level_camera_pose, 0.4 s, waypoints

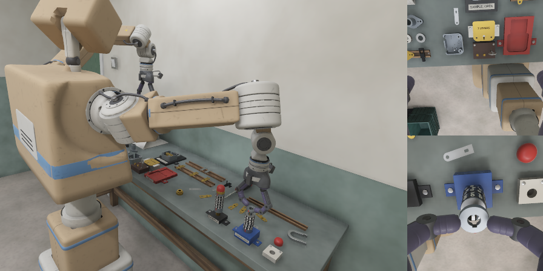R 187 461 667, 0 100 0, 64 0 -77, 24, tips 0 -22 130, 0 19 131. L -254 242 1154, 0 100 0, 72 0 -70, 126, tips 0 75 146, 0 -74 147. Base. Camera 569, 2 32 95, 100 -7 0
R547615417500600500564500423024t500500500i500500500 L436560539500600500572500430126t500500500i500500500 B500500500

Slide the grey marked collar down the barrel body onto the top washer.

R547616417499600495565497424009t500506497i500488494 L436560538
